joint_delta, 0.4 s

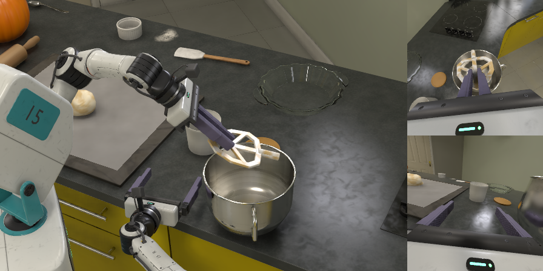R joints 90 14 -100 120 0 -51 -86, 437 201 59, 57 81 -15, 82 -57 0, 128. L joints 133 28 -91 88 -80 79 43, 545 62 259, 62 -23 -75, -35 -94 0, 14. Torso joints 244. Camera 179 -1087 1235, 20 76 -62, 95 -30 -5

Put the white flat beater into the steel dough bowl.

L438460471462540537482486
